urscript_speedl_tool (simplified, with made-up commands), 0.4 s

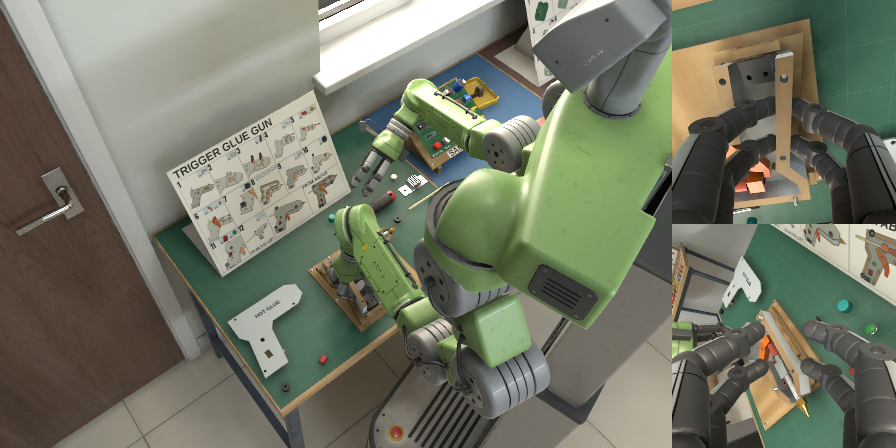R 56 1125 924, -56 60 -58, 0 70 72, 29, tips 19 -23 146, 18 23 147, -18 22 146, -18 -22 146. L 35 1208 684, 0 100 1, -91 0 -42, 6, tips 18 10 147, 18 -12 147, -18 -11 146, -18 11 146. Base. Camera 2009, 0 81 58, 100 0 0

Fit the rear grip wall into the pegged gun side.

right: speedl(in_tool([0.000, 0.000, 0.000, 0.00, 0.00, 0.00]), a=5)
right: rq_move(195)
right: set_thumb([0.000, 0.000, 0.000])
right: set_index([0.000, 0.000, 0.000])
right: set_middle([0.000, 0.000, 0.000])
right: set_ring([0.000, 0.000, 0.000])
left: speedl(in_tool([-0.004, 0.000, 0.022, 0.00, 0.00, 0.00]), a=5)
left: rq_move(255)
left: set_thumb([0.000, 0.000, 0.000])
left: set_index([0.000, 0.000, 0.000])
left: set_middle([0.000, 0.000, 0.000])
left: set_ring([0.000, 0.000, 0.000])
set_base([0.000, 0.000, 0.000])
